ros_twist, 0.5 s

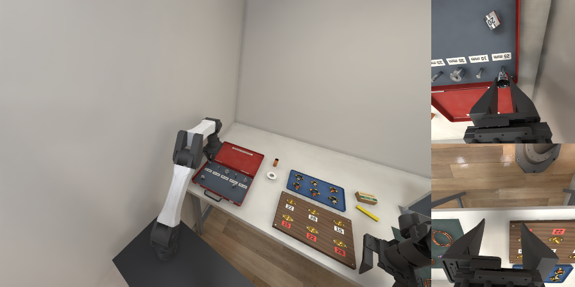R 397 -302 76, 1 -1 -100, 1 100 -1, 75. L 507 451 62, 13 2 -99, -12 99 0, 24. Camera 22 51 713, 62 46 -64, 60 -80 0

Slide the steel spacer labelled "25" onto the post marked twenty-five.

right_twist: {linear: {x: 0.000, y: 0.000, z: 0.000}, angular: {x: 0.00, y: 0.00, z: 0.00}}
right_gripper: {position: 0.075}
left_twist: {linear: {x: 0.000, y: 0.000, z: -0.026}, angular: {x: 0.00, y: 0.00, z: 0.00}}
left_gripper: {position: 0.022}
